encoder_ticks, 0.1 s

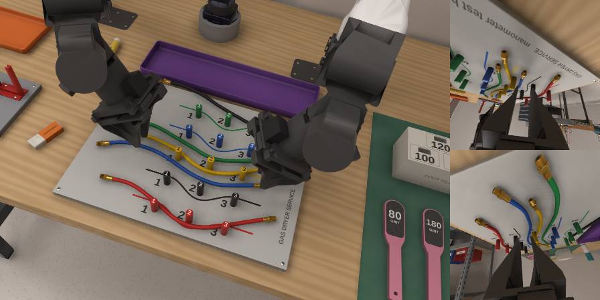R joints 32 26 90 41 62 -47, 414 -18 860, 5 58 -81, -100 8 0, 22. L joints 6 11 110 42 59 -59, 412 209 855, 20 -54 -82, 93 36 -1, 25. Camera 751 189 1372, -58 -9 -81, -29 95 10
2412,2342,3068,2516,2753,1508,22,2111,2173,3297,2530,2714,1381,25

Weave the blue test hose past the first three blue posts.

2420,2333,3133,2456,2747,1509,22,2107,2165,3354,2485,2704,1370,25
